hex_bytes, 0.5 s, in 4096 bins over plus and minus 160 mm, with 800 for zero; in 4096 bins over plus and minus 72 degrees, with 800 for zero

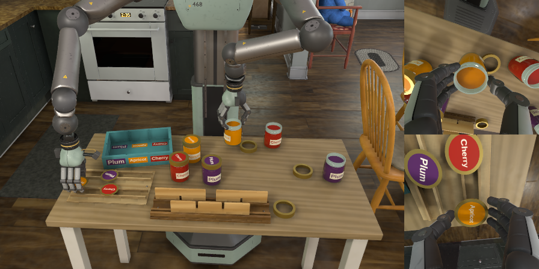R -443 845 1000, 0 100 -5, -6 -5 -100, 62, tips 0 -41 145, 23 37 146, 0 39 147, -23 37 146. L 112 774 1263, 1 100 0, 99 -1 15, 57, tips 0 36 144, 23 -29 146, 0 -38 147, -23 -31 146. Base. Camera 1703, -1 55 84, 100 2 0

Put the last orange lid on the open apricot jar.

80280280080080080084C8008008008008008008008008008008008009647109B67FD80386CAA980086583C8007D180D8007BE80E8007CC804800800800
